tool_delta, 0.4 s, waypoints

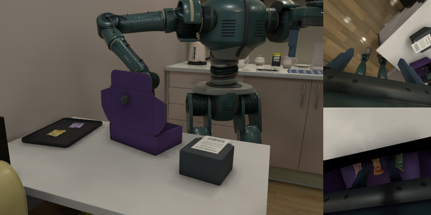R -76 356 906, -15 97 -20, -78 0 63, 42. L 426 46 790, 0 100 0, -99 0 -14, 110. Base. Camera 377, 0 26 97, 100 -1 0

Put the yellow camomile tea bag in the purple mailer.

R499502459500500500500
